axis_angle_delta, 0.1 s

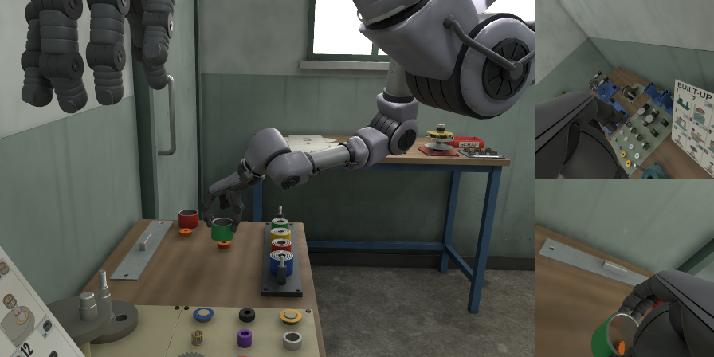R 351 -438 86, 3 -3 -100, 56 -83 4, 46, tips 14 18 124, 23 79 125, 5 80 125, -12 42 56, -28 39 51. L 679 185 465, 0 0 -100, -65 -76 0, 96, tips 15 12 123, 26 -105 124, 5 -106 125, -16 -106 122, -40 -102 103. Base. Camera 731 492 484, -45 -85 -27, -88 47 2

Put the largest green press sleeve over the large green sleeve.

right position: -5.1 -1.0 0.5; rotation: -0.06 0.44 -0.89 1.1; gripper: 3.1; thumb: 0.5 4.0 -1.4; index: -0.2 -2.2 -0.5; middle: 0.0 -2.1 -0.6; ring: 0.0 0.0 0.0; little: 0.0 0.0 0.0
left position: 0.0 -0.1 0.0; rotation: -0.20 -0.74 -0.65 0.2
